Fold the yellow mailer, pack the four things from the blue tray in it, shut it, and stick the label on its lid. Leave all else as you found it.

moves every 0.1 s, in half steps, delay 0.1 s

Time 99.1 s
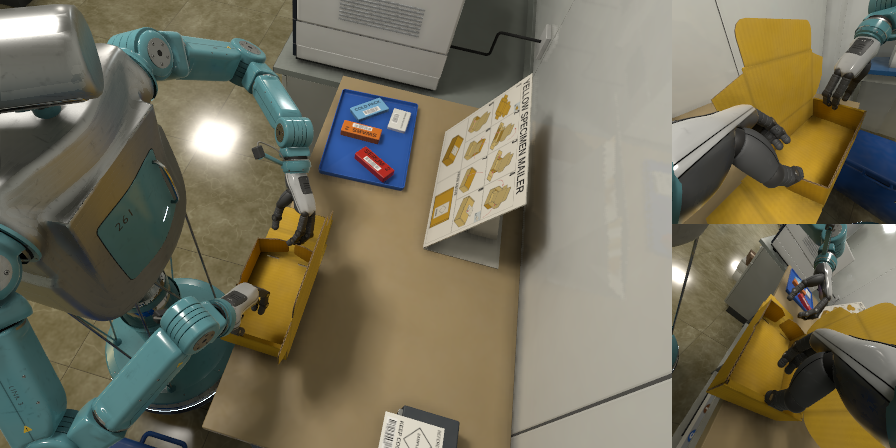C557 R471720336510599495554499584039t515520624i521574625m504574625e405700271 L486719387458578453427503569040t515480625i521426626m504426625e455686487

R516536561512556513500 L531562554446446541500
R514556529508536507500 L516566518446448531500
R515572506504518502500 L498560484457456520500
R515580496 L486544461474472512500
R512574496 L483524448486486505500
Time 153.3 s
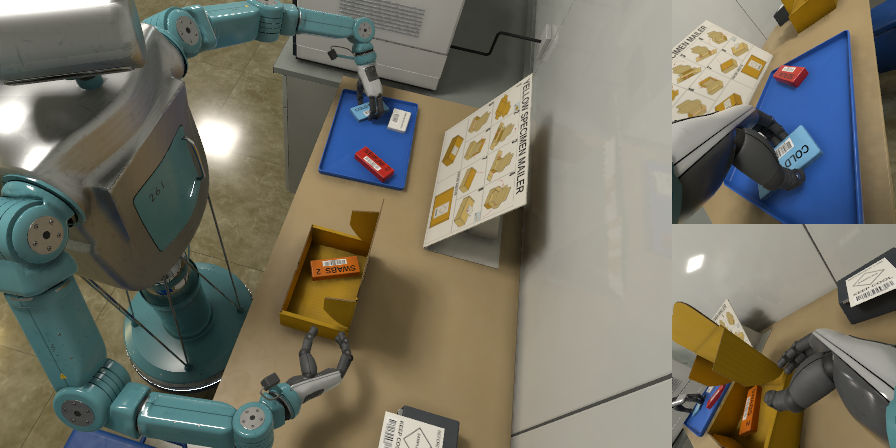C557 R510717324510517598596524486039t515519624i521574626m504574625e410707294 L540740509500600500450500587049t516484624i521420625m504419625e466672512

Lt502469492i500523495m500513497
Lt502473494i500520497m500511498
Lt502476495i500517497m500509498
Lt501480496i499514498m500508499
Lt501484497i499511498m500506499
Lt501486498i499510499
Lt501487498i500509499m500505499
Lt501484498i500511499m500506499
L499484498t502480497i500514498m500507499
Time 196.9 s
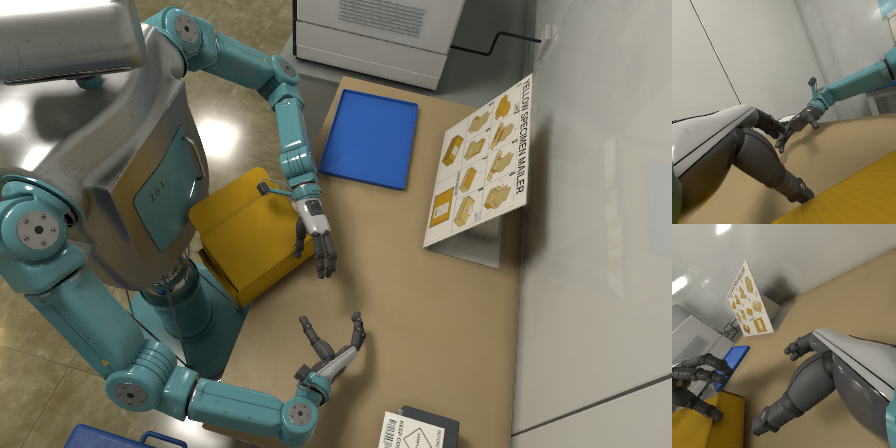C557 R512726337479517596596524516096t515488623i522606624m504606626e430703301 L501719367497578438448551568093t514508624i521400626m504399625e475694484

L523500520
L523500518t500499500
L519500516
L514500512
hold
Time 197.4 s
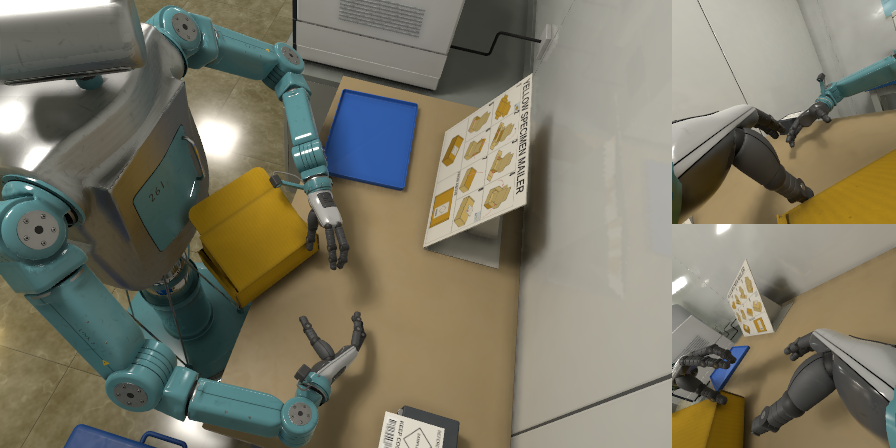C557 R512726337479517596596524516096t515488623i522606624m504606626e430703301 L507719372496578438448551568092t515506624i521400626m504399625e478689488

hold
L500500500
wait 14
R460504483501508494500
R415506466500514490500
R394506462500518487500
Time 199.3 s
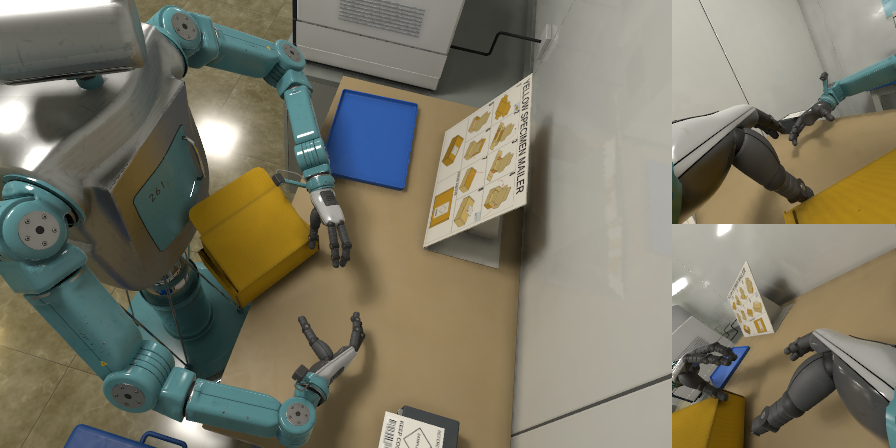C557 R509727335481517597596523515096t515488623i522606624m504606626e425705300 L508719373496578438448551568091t515506624i521400626m504399625e479688488

R396506471500518487500
R398508481500518487500
R396508488502516486500
R394510492502516486500
R393512497500516487500
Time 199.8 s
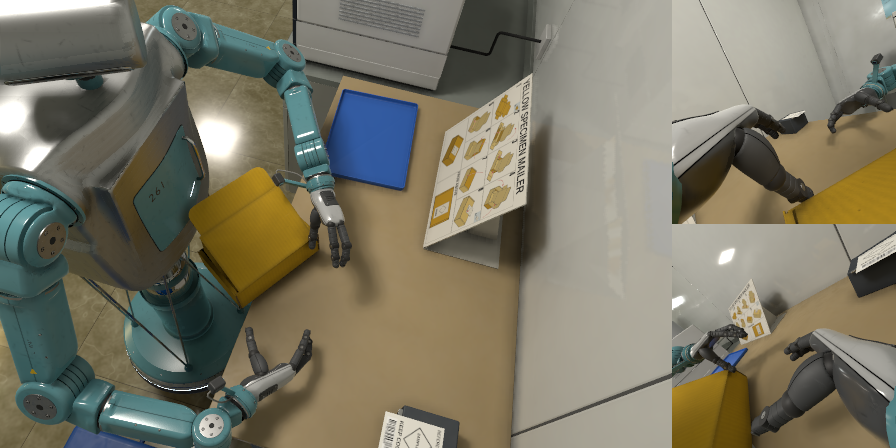C557 R479729328502519598599510496096t515488623i522606624m504606626e382711299 L508719373496578438448551568091t515506624i521400626m504399625e479688488

R394512505500516487500
R400512507500516487500
R436508505501510492500
hold
R500500500
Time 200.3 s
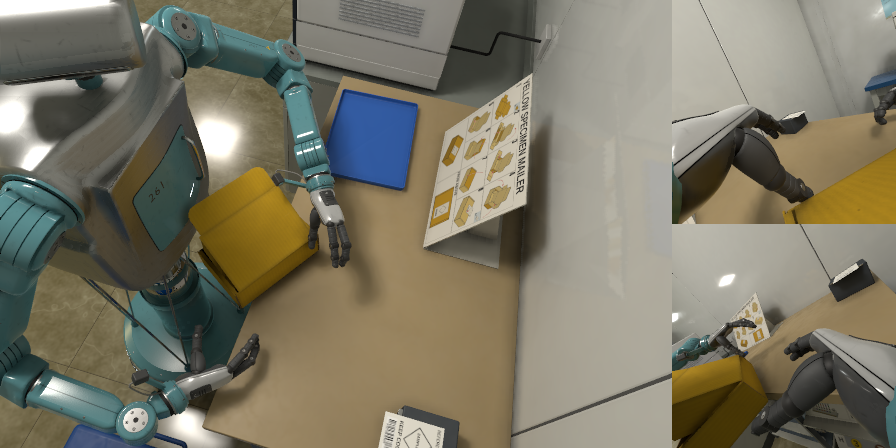C557 R457731329517518597599500483096t515488623i522606624m504606626e360708309 L508719373496578438448551568091t515506624i521400626m504399625e479688488

hold
L500500500
hold
hold
hold
hold
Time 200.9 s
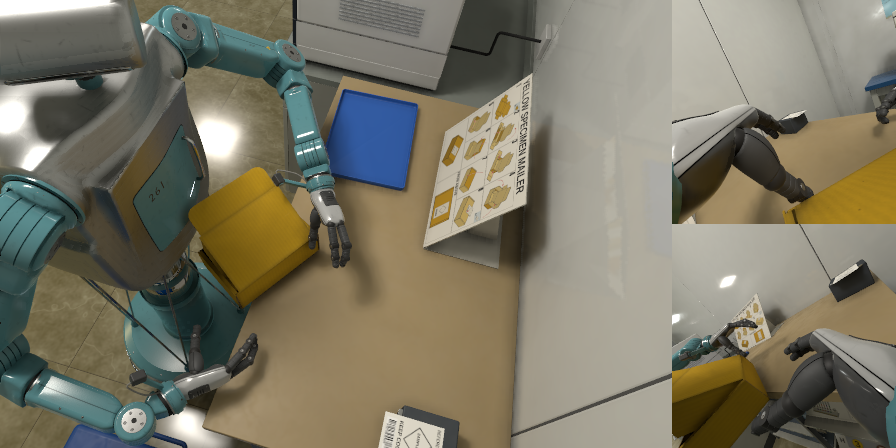C557 R457731329516518597599500484096t515488623i522606624m504606626e361708309 L508719373496578438448551568091t515506624i521400626m504399625e479688488

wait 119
R497502502501500502500t500502501i500498501
R479506508510500513500t500512502i500489502m500494500
R461510514516502525500t500518502i500483502m500488500
R453514518518504531500t500515501
R455516516518504531500t500511500i500490500m500489500
R462516516520502530500t500510500i500491500m500488500
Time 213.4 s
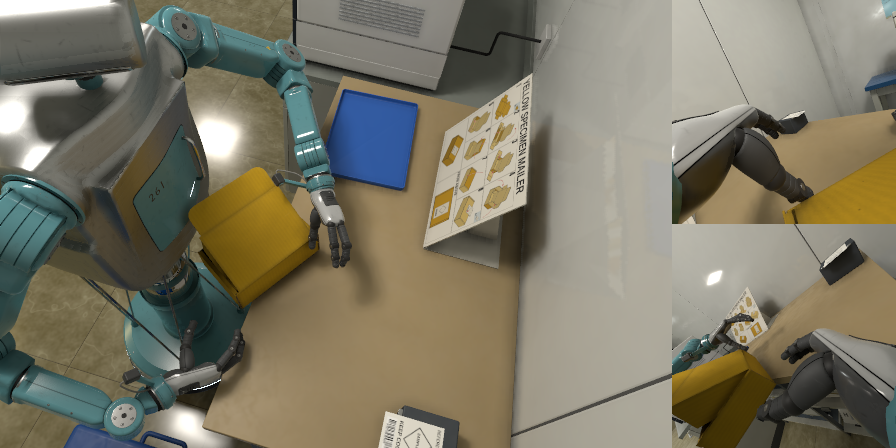C557 R449733332515509598596520483073t515504625i521590626m504595625e352703310 L508719373496578438448551568091t515506624i521400626m504399625e479688488

R469516518520502530500t500505500i500491500m500488500
R471518522520502533500t500504500i500498500m500490500
R474518525520502533500t500503500i500497500m500495500e483480488
R478520531518502531500t500504499i500498499m500499499
R484520535518502531500t501515498i499489498m500497499
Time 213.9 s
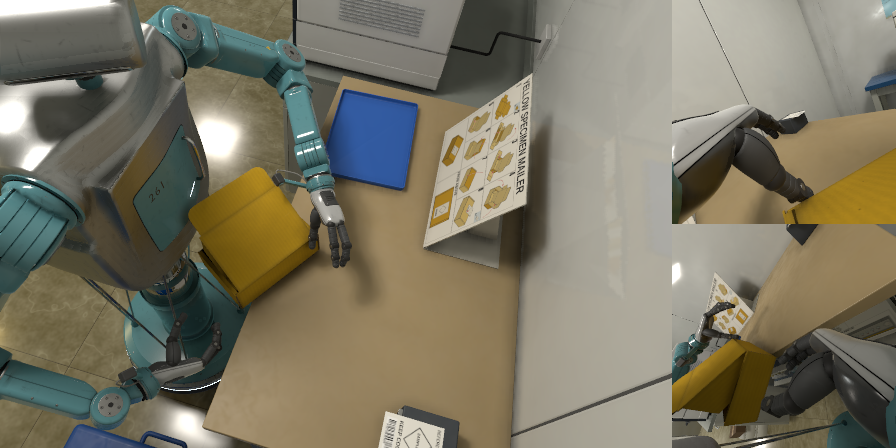C557 R441737338517496598586550487054t515512625i521582626m504581626e347698308 L508719373496578438448551568091t515506624i521400626m504399625e479688488

R486520541518502531500t500501500i500498500m500498500
R489522546518504531500i500502500m500499500
R492524549518504531500
R497524552520502530500t500496500m500501500
R501524554520502530500
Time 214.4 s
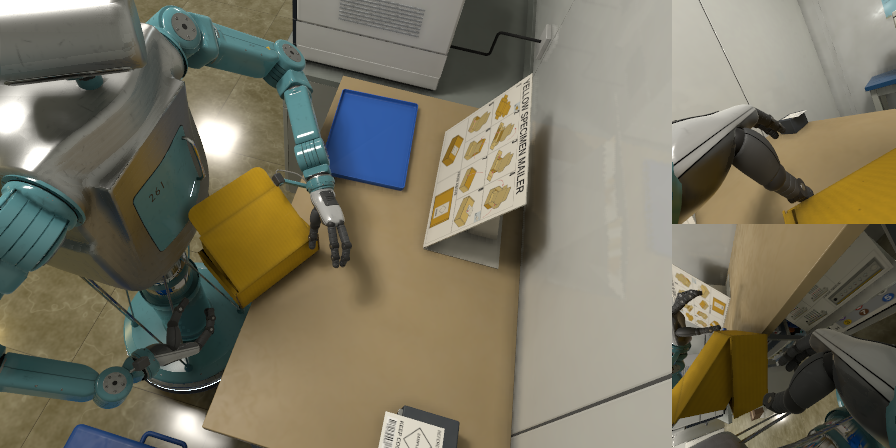C557 R438743350522484596567574497050t515515625i521580625m504580625e347698308 L508719373496578438448551568091t515506624i521400626m504399625e479688488

R504524552517502530500t500499500
R504516535510502520500
hold
hold
hold
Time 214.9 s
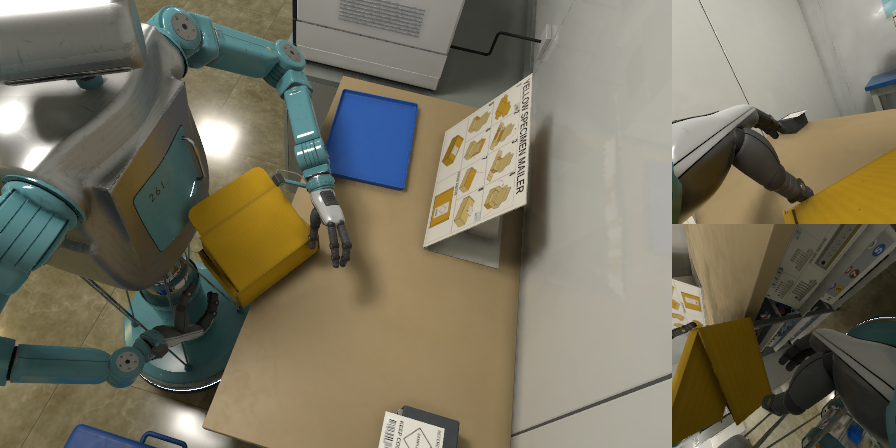C557 R439747358527478594553585504052t515513624i521580625m504580625e349700309 L508719373496578438448551568091t515506624i521400626m504399625e479688488

hold
hold
R518500514
R534500529
R536500531
R528498524
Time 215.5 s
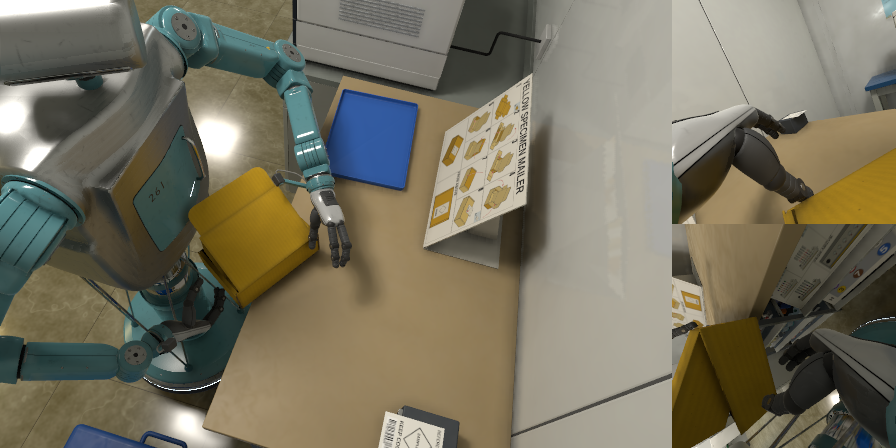C557 R443747362527478594553585504052t515513624i521580625m504580625e352703310 L508719373496578438448551568091t515506624i521400626m504399625e479688488

R516498515
R508496507
R501488502
R500482500
R500478500
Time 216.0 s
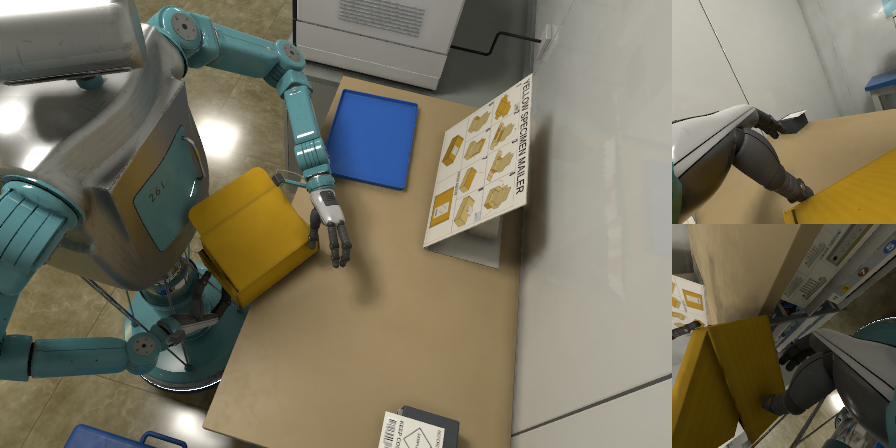C557 R446745365527478594553585504052t515513624i521580625m504580625e354705310 L508719373496578438448551568091t515506624i521400626m504399625e479688488

R500476500
R500482500
hold
Lt501501500
hold
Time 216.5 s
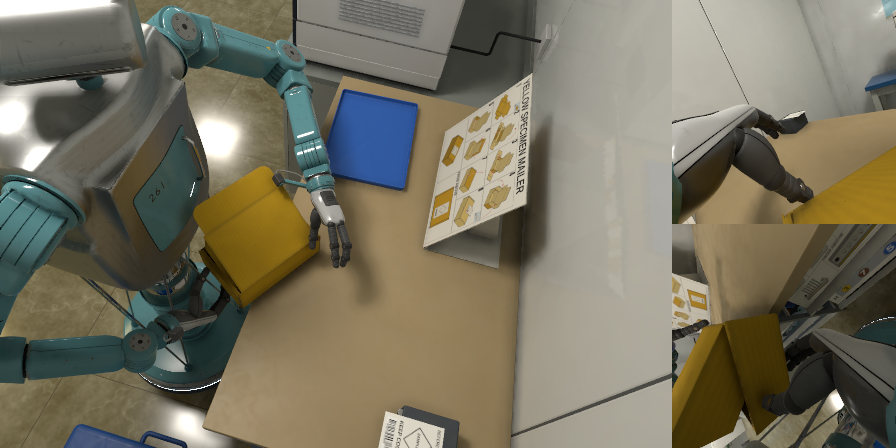C557 R447741365527479594553585504053t515513624i521581625m504580625e353703308 L508719373496578438448551568091t514506624i521400626m504399625e479688488

Ri500498500 L502496499
L512478493
L527458492
L548448514
L564444539
L561450552500502497500
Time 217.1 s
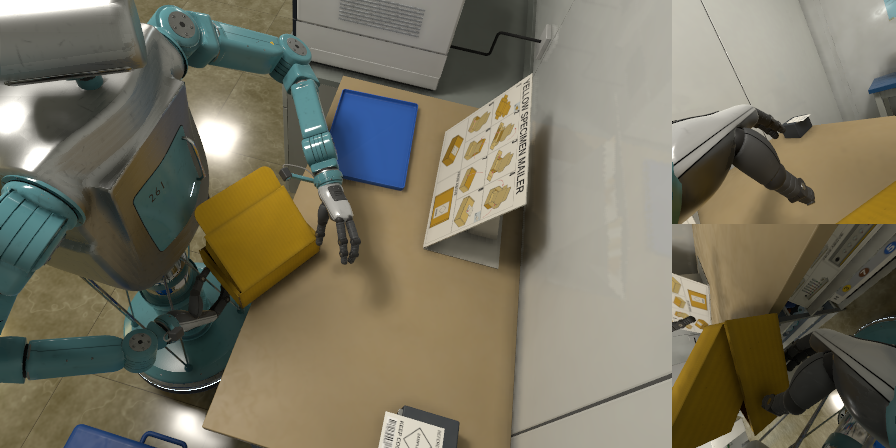C557 R447741365527478594553585504052t515513624i521580625m504580625e353703308 L514712373496579438448551568092t515507624i521400626m504399625e484681488

Ri500499501 L540470550503506490500
L523486548502508486500
L519492548504508485500
L519494556505508484500
L520496583507516472500e485430524
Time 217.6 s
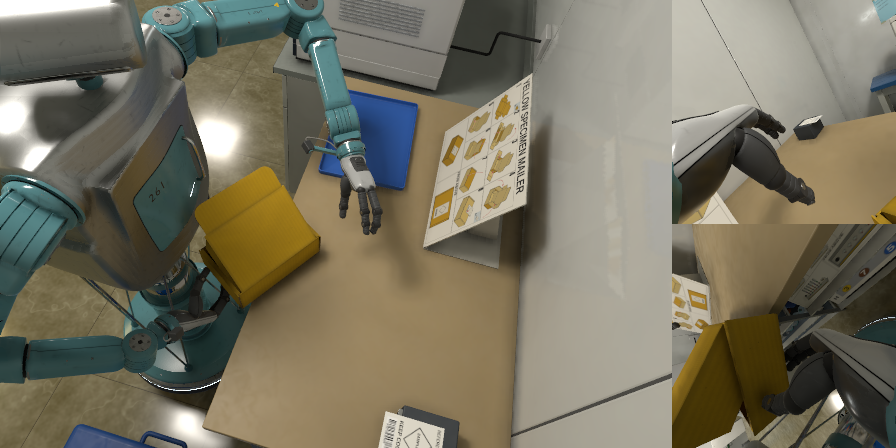C557 R447741365527478594553585504052t515513624i521580626m504580625e353703308 L525704386501579439456555571092t515507624i521400626m504399625e490651494

Ri500499499 L521496619509524458500e465450546
L516498635510528453500e448478564
R501500502 L512502636511530452500e440506567
R506500505502498503500 L501510629513530450500e437524562
R514498509506498508500 L486514625511528452500e427532562
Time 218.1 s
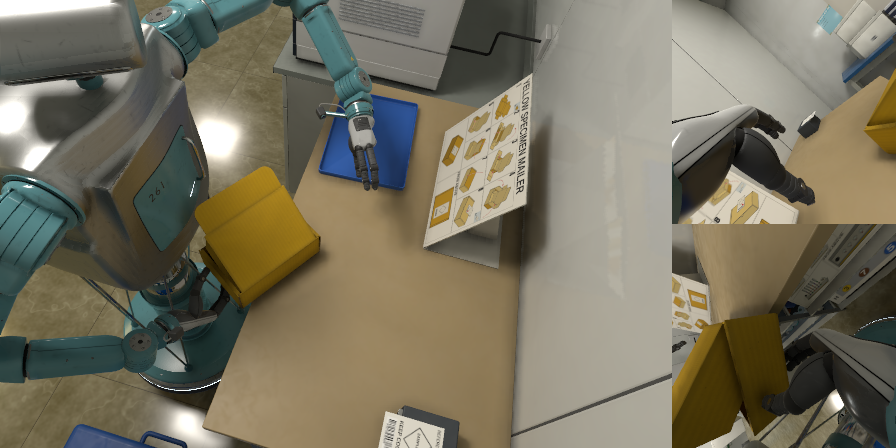C557 R447741365527479594553585504052t515513624i521580625m504580625e353703308 L530702416519580443493559580092t515507624i521400626m504399625e479642507

R523498518507498510500 L459524626510528450500e412536563
R528500521507498510500 L433536625512528449500e403530560
R530498523507496510500i500501500 L415538604512528449500
R527498520508496511500 L401540574510528450500
R526500518508498511500 L390542550510528450500
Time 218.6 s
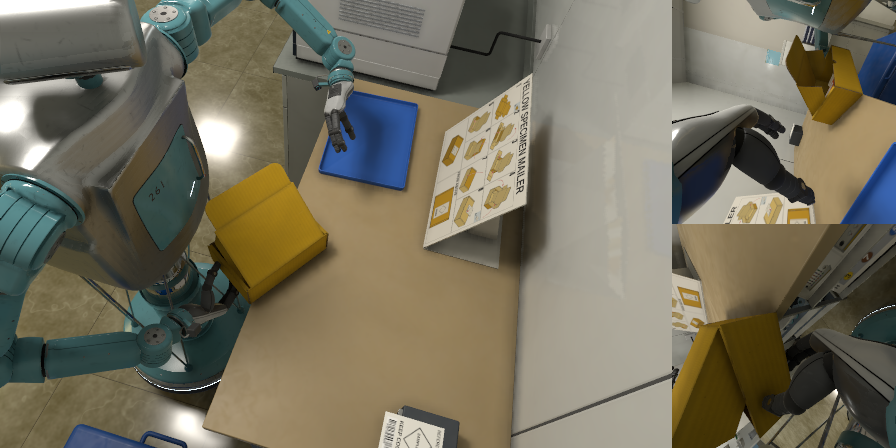C557 R453740370527475593546588511052t514513624i521580625m504580625e360707308 L518709448540571442539543581092t515507624i521400626m504399625e456649522

R524500519507498510500t501501500 L381542534512530449500e402506523
R524500519507496510500 L372544523510530450500e402500519
R526500518507496510500 L372544516510528453500e410492510
R526498518507496510500t502500500 L416528508507518470500
R526500518507498510500 L468510501
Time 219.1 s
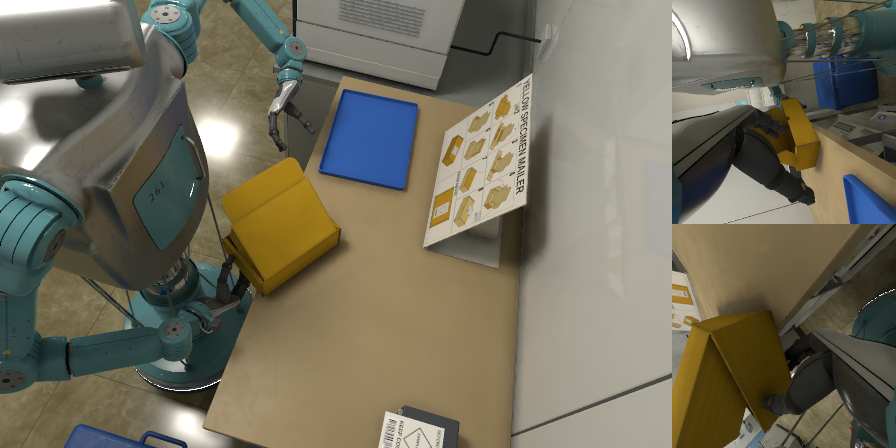C557 R460740375526470592536591520052t514514624i521580625m504580625e370713310 L483720457555553435573507568092t515507624i521400626m504399625e428649528

R527500520507498510500 L497504500502502499500
R524500519507496510500
R514500512
R505500504
hold
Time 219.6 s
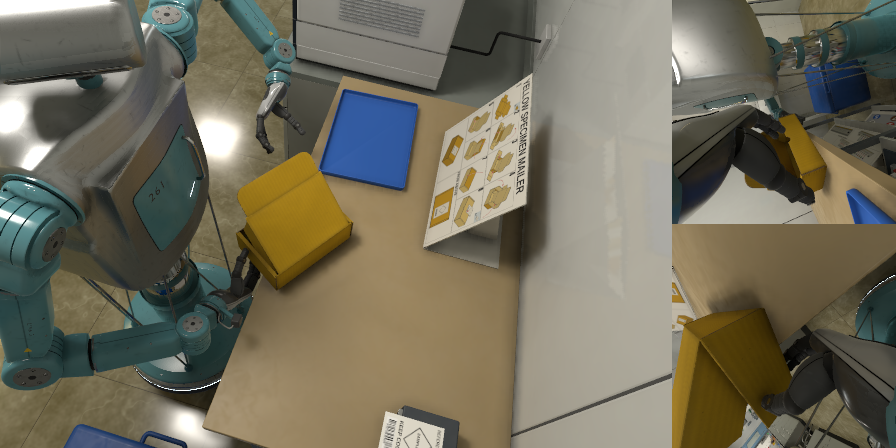C557 R465740379526467591529592526052t516513624i521580625m504580625e376715312 L482721457555553435574505567092t515507624i521400626m504400625e427649528

hold
R486506491t500495500i500505500m500505500 L526524458500504500500e575502496
R464512479t500488500i500511500m500511500 L546548415500508500500e643512481
R444508462t499484500i500516500m500516500 L538552397500510500500
R431496444499500498500t500483500i500517500m500518500 L510542403500508500500
R432478423492500486500t500484498i500512500m500516500 L473530410
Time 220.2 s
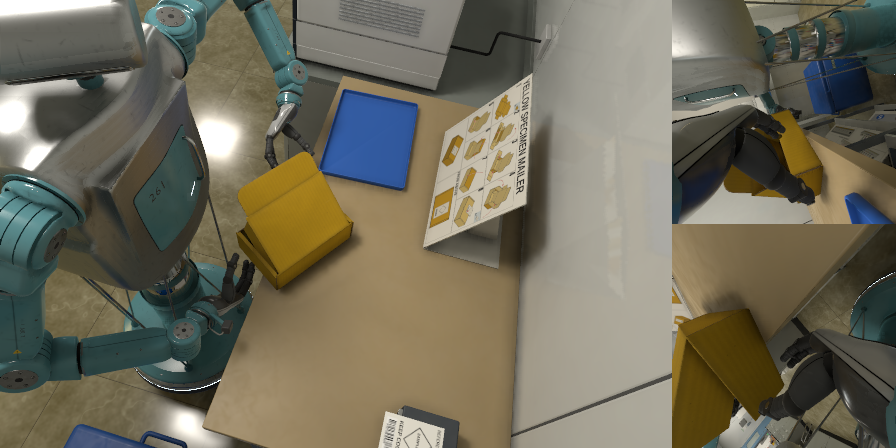C557 R459741375527467591529592525072t515503625i521590625m504590625e370712309 L488729442551553432578505563092t515507624i521400626m504400625e450651525

R448462407484498475500 L445524414
R459446398480498470500i500504499 L430518417
R467434400479498466500i500503499 L430514423
R490432413479498466500 L446512431
R522436426479500466500 L466510438
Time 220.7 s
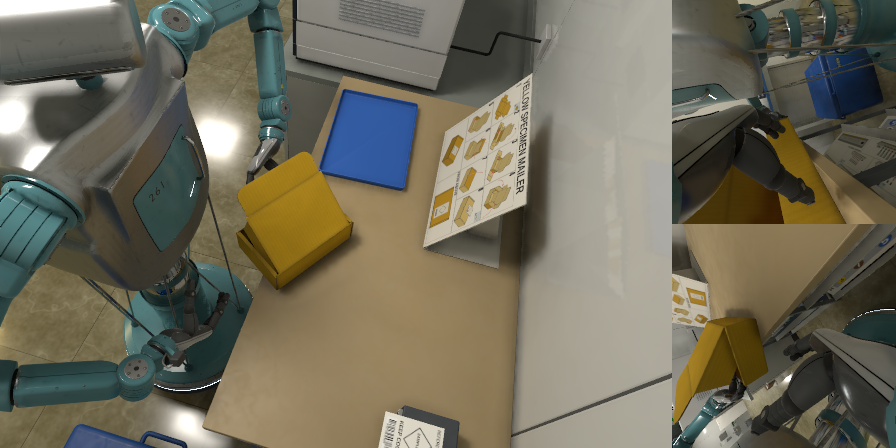C557 R444729348519478596551585510096t515488623i521605624m504606625e353693294 L474735417550553432579505562092t515507624i521400626m504400625e464663516

R565438426479500466500 L487508450
R596442425478498467500 L503504460
R615456434478498467500 L516502468
R619470446478500467500 L523500468500498500500
R618484464478502467500 L522500463500490500500
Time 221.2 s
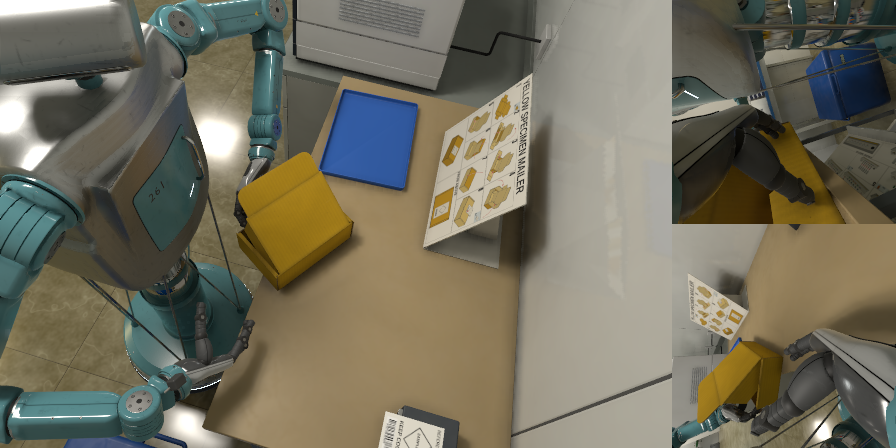C557 R466715330512493599575566495096t515488623i521606624m504606625e371697286 L473737405550553432579505562092t516507624i521400626m504400625e468671511

R614496479476502465500 L518500457500480500500t499499500
R617504493476500465500 L514500455500476500500
R622510506478500467500 L515498456500474500500
R627518520478502467500 L518498457500474500500
R622522529477502470500 L522500459499474498500
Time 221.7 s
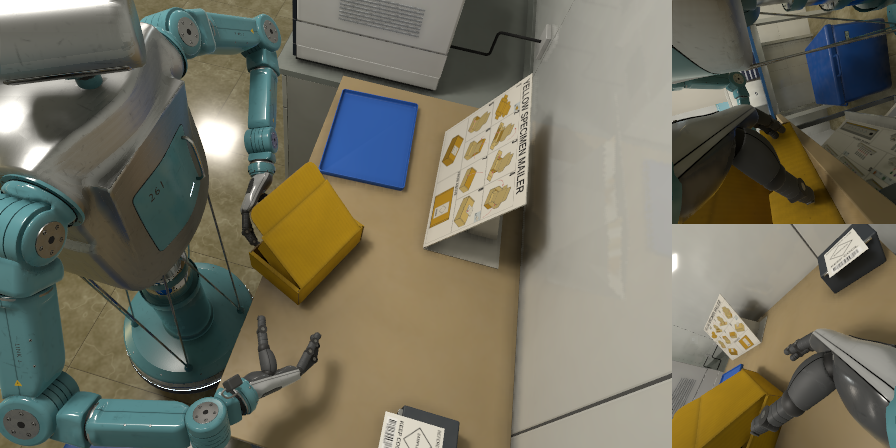C557 R498715327512509599592537485096t515488623i521606624m504606625e400707291 L478737394562553442565505575091t515506624i521400626m504399625e459689506

R578516524486502481500 L524500459499474498500
L526500461500474500500m500501500
L526498461500474500500
L528498461500474500500
R501502502 L531500462500474500500
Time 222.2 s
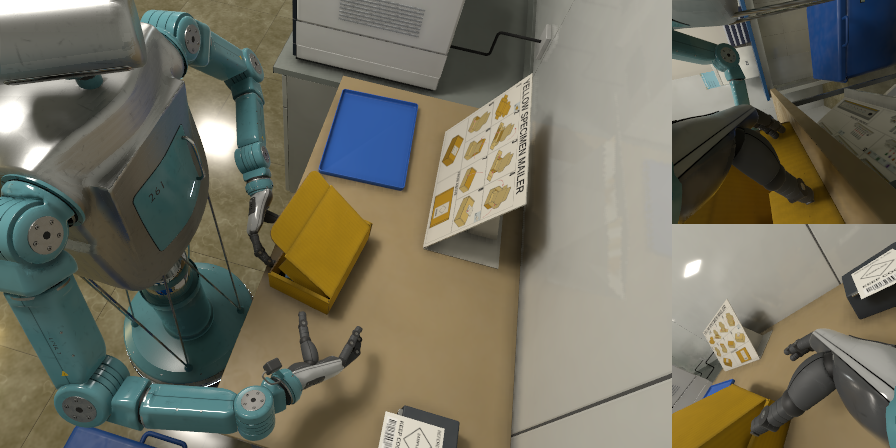C557 R511718330514516598595524482096t515488623i521606624m504606625e409708296 L485737385573553457548505588091t515506624i521400626m504400625e450703496

L529500466500476500500e463548440
L518500481500484500500
hold
L500500500
hold
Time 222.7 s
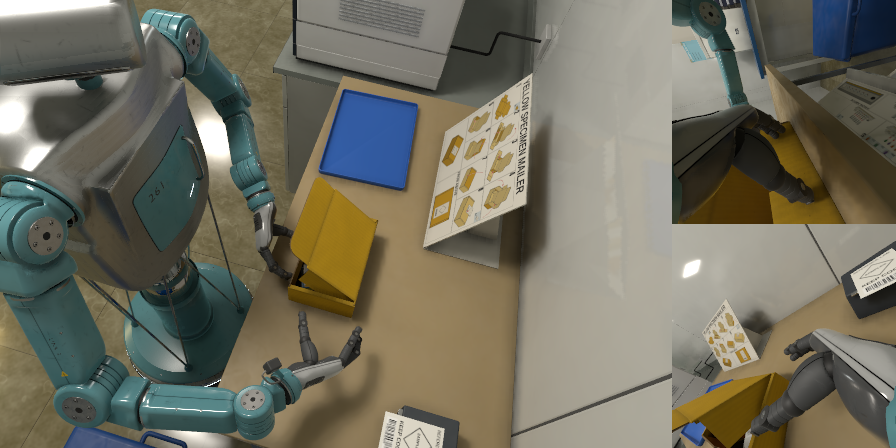C557 R511718330515516598595524482096t515488623i521606624m504606625e409708296 L491737379579553470533505594091t515506624i521400626m504400625e444712485

hold
hold
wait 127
R496480511498516501500
R491458524498534501500
R487446532500542500500
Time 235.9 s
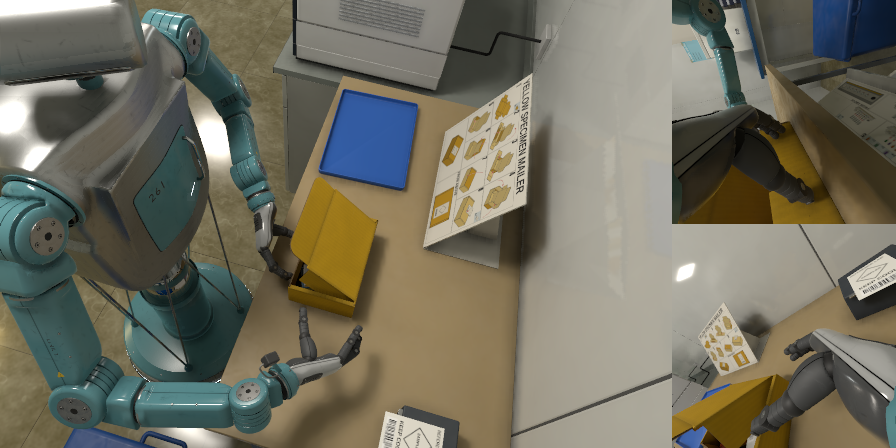C557 R511714333526517595592525470096t515488623i521606624m504606625e403708294 L491737379579553469533505594091t515506624i521400626m504400625e444712485

R488446531500540497500e457518522
R493464518502524499500e478518527
R499486506502510499500e492508513
Re500502503
R500502500
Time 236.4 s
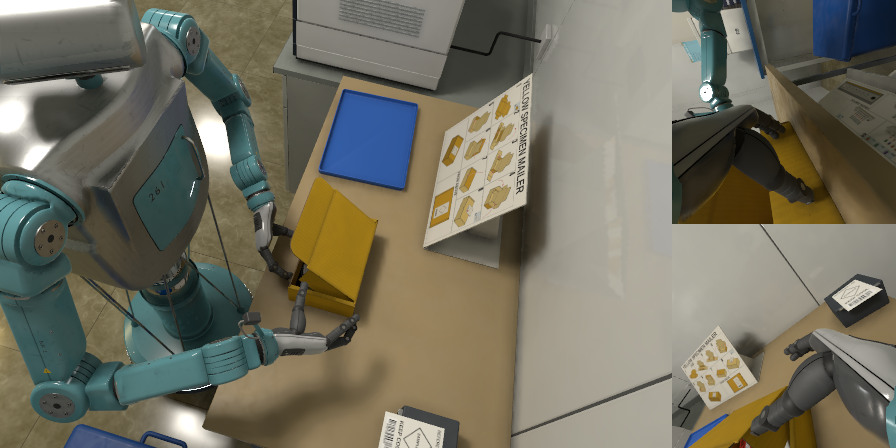C557 R510706337544516588585524453096t515488623i521606624m504606625e397711298 L491737379579553470533505594091t515506624i521400626m504400625e444712485

hold
hold
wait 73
Le515494504
Le539484508
L502500499e553476510
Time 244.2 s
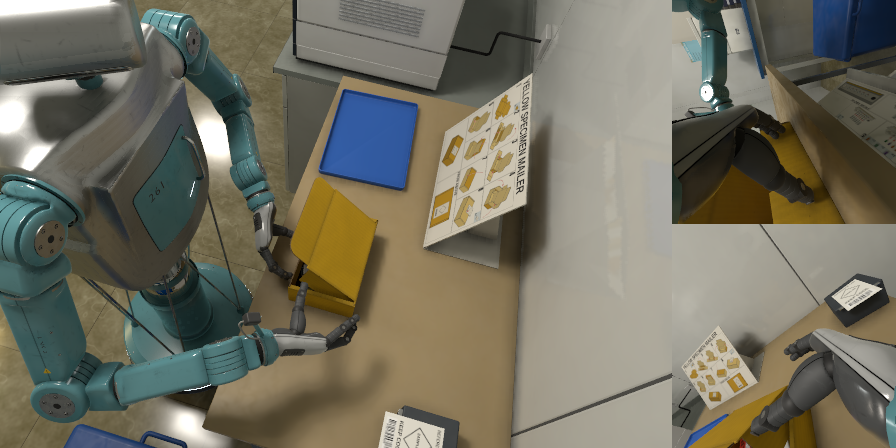C557 R510706336544516588585524453096t515488623i521606624m504606625e397711298 L491737379579553470533505594091t515506624i521400626m504400625e447711486

Le557472510
Le556470508
Le556468505
L500500500e556466501
Le556466498
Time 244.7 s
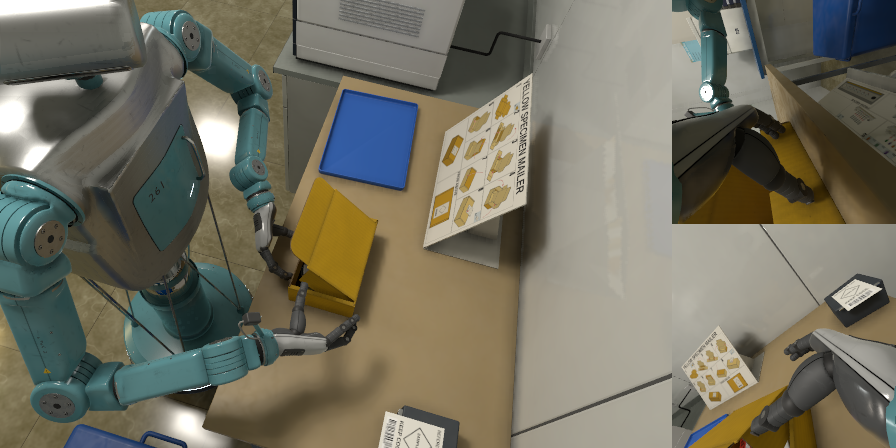C557 R510706336544516588585524453096t515488623i521606624m504606625e397711298 L491737379579553470533505594091t515506624i521400626m504400625e459705487

Le555464494
Le554462489
L500500500500502500500t500499500e553462488
L490494507t500494500i500505500m500506500e536470495
L473482518500500500500t500488500i500511500m500512500e510482510
